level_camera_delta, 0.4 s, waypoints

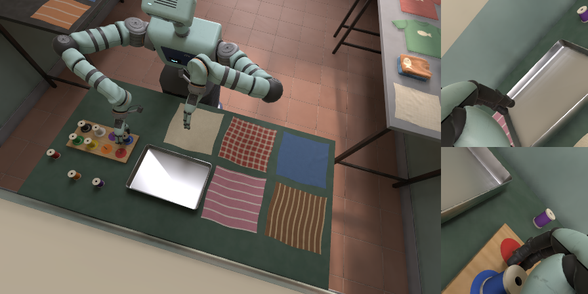R -375 924 460, 0 100 0, -26 0 -96, 42, tips 12 12 105, 18 66 105, 3 66 105. L -64 740 473, 0 100 0, 26 0 97, 81, tips 13 10 103, 18 -89 104, 3 -89 105. Base. Camera 1754, 7 91 42, 100 -8 0

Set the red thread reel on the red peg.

R500492500500500500502t500499500i500501500m500501500 L500500500 B500500500
